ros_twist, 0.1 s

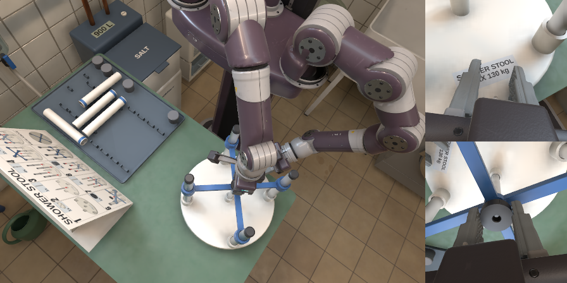R 345 229 204, 0 0 -100, 86 50 0, 37. L 215 237 46, 71 -47 -53, -55 -83 0, 36. Base. Camera 617 243 968, -39 -18 -90, -60 79 10

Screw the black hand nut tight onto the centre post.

right_twist: {linear: {x: 0.003, y: 0.003, z: -0.004}, angular: {x: -0.02, y: 0.09, z: -2.05}}
right_gripper: {position: 0.027}
left_twist: {linear: {x: 0.000, y: 0.000, z: 0.000}, angular: {x: 0.00, y: 0.00, z: 0.00}}
left_gripper: {position: 0.036}
cmd_vel: {linear: {x: 0.000, y: 0.000}, angular: {z: 0.00}}
